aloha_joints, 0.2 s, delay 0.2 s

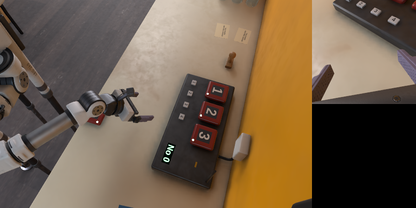R joints 68 101 -82 127 -87 42 14, 723 109 99, 47 57 -67, 77 -63 1, 110. Torso joints 571. Camera 926 -293 854, -18 49 -86, 94 35 0
[1.180, 1.761, -1.439, 2.214, -1.524, 0.737, 0.239, 1.00, 0.571]

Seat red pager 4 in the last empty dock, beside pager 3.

[1.419, 1.544, -1.340, 2.331, -1.121, 0.985, -0.421, 1.00, 0.571]
